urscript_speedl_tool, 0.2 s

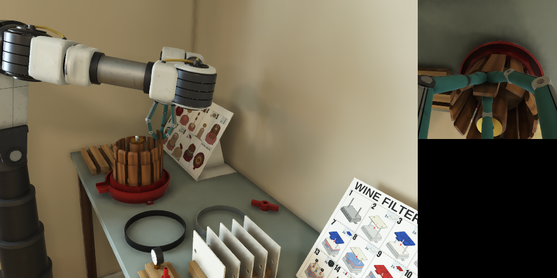R -150 479 1202, -14 98 15, -4 14 -99, 4, tips 0 -7 198, 5 1 198, -11 7 199. Base. Camera 674, 2 37 93, 100 -6 0

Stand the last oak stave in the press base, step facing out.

speedl(in_tool([-0.018, 0.011, 0.014, 0.01, 0.00, 0.04]), a=5)
rq_move(255)
set_thumb([0.000, 0.000, 0.000])
set_index([0.000, 0.000, 0.000])
set_middle([0.000, 0.000, 0.000])
set_base([0.000, 0.000, 0.00])
